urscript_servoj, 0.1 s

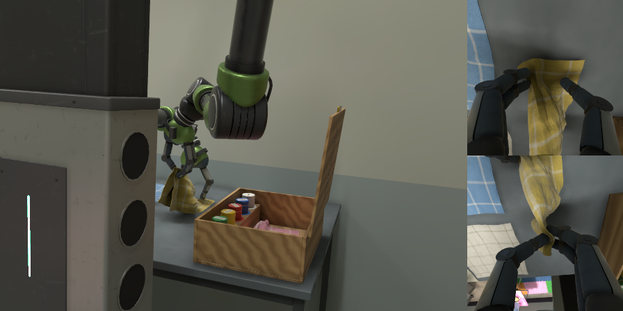R joints -36 12 89 32 -75 124, 486 121 929, 0 1 -100, 0 -100 -1, 0, tips 0 -2 140, 12 9 145, -12 10 145. L joints -1 23 57 41 -79 86, 625 138 833, -1 0 -100, 4 -100 0, 48, tips 0 33 146, 12 -32 147, -12 -32 147. Torso joints 753. Base. Camera -559 -438 1200, 92 35 -18, 36 -93 5
servoj([-0.6263, 0.2095, 1.5471, 0.5564, -1.3166, 2.1653]) # right
rq_move(255) # right
set_thumb([0.000, -0.002, 0.140]) # right
set_index([0.012, 0.009, 0.145]) # right
set_middle([-0.012, 0.010, 0.145]) # right
servoj([-0.0254, 0.4020, 1.0014, 0.7077, -1.3853, 1.4931]) # left
rq_move(158) # left
set_thumb([0.000, 0.033, 0.146]) # left
set_index([0.012, -0.032, 0.147]) # left
set_middle([-0.012, -0.032, 0.147]) # left
set_torso([0.753])
set_base([0.000, 0.000, 0.0000])

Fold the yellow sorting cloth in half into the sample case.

servoj([-0.6243, 0.2072, 1.5543, 0.5567, -1.3217, 2.1660]) # right
set_thumb([0.000, 0.011, 0.133]) # right
set_index([0.012, -0.004, 0.138]) # right
set_middle([-0.012, -0.004, 0.139]) # right
servoj([-0.0227, 0.4009, 0.9873, 0.7115, -1.3847, 1.4766]) # left
set_thumb([0.000, 0.034, 0.146]) # left
set_index([0.012, -0.032, 0.146]) # left
set_middle([-0.012, -0.032, 0.146]) # left
set_base([0.000, 0.000, -0.0001])
